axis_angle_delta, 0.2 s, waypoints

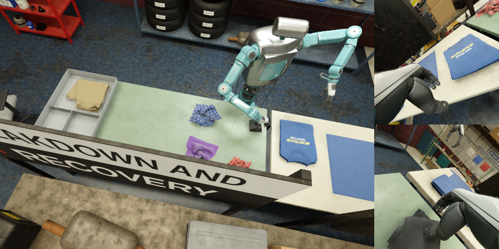R 463 -205 54, 3 9 -100, 35 93 9, 54, tips 15 12 124, 21 80 125, 4 81 125. L 462 279 223, 0 0 -100, -98 19 0, 44, tips 15 -18 124, 21 -76 125, 4 -76 126. Base. Camera 1024 -1097 1585, -42 19 -89, 32 95 5

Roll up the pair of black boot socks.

right position: -0.4 -2.0 1.2; rotation: 0.65 -0.35 0.68 0.4; gripper: 6.8; thumb: 0.1 -0.9 0.0; index: 0.0 0.9 0.0; middle: 0.0 0.9 0.0
left position: -0.1 0.1 0.0; rotation: -0.77 0.44 -0.47 0.4; gripper: 4.4; thumb: 0.0 -0.1 0.0; index: 0.0 0.1 0.0; middle: 0.0 0.1 0.0
base: 0.0 0.0 0.0
